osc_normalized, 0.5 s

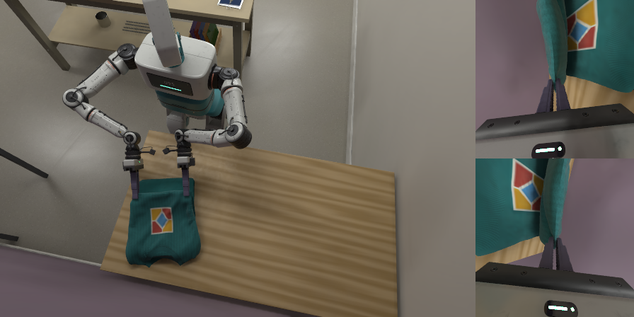R 620 -24 135, 85 31 -42, 40 15 91, 7. L 542 189 135, 85 30 -43, -40 -15 -90, 7. Base. Camera 817 515 1384, -37 -11 -92, -29 96 0

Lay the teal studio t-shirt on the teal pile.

[-0.146, -0.054, -0.157, -0.011, 0.055, 0.001, 0.88, -0.143, -0.056, -0.158, -0.012, 0.048, 0.010, 0.93, 0.000, 0.000, 0.000]
